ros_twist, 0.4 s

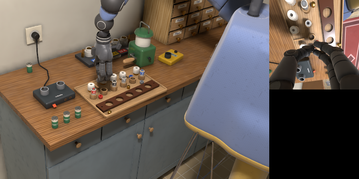R 568 181 968, 0 0 -100, -87 50 0, 0, tips 0 -10 176, 15 7 178, -15 6 178. Camera -201 1221 1817, 41 -71 -57, -83 -55 9

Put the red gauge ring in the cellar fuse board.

twist: {linear: {x: -0.015, y: 0.011, z: -0.017}, angular: {x: 0.00, y: 0.00, z: 0.30}}
gripper: {position: 0.008}
thumb: {thumb_x: 0.000, thumb_y: -0.023, thumb_z: 0.001}
index: {index_x: 0.000, index_y: 0.027, index_z: 0.001}
middle: {middle_x: 0.000, middle_y: 0.029, middle_z: 0.001}
